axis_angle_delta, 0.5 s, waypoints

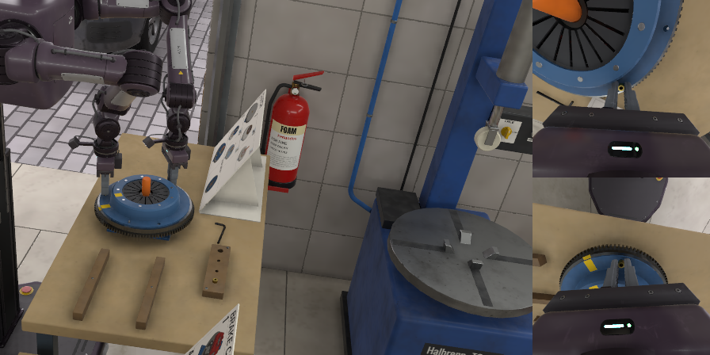R 250 -5 85, 0 0 -100, -24 97 0, 11. L 427 99 82, -1 -1 -100, -46 89 0, 11. Base. Camera 644 -1544 1119, 3 86 -51, 99 5 15

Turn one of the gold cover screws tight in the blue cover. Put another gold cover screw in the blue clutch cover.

right position: 0.0 -0.1 0.0; rotation: -0.99 0.13 -0.04 0.4; gripper: 0.0
left position: 0.2 0.3 -0.1; rotation: 0.33 -0.36 -0.88 1.4; gripper: 2.6
base: 0.0 0.0 0.0
